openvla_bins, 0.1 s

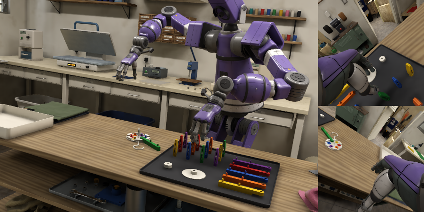R -167 -153 1843, -9 97 22, -55 13 -82, 96, tips 15 -12 123, 21 106 124, 4 106 125, -13 107 122. L 151 123 1271, -11 97 21, 61 -10 78, 38, tips 15 -20 125, 24 -73 126, 6 -73 126, -10 -40 66. Base. Camera 489, 9 -97 -22

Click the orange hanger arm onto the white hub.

128 128 128 128 128 128 255 128 128 128 128 128 128 128 128 128 128 128 128 143 133 115 128 122 126 100 128 128 128 128 128 128 128 128 128 128 128 128 128 128 128
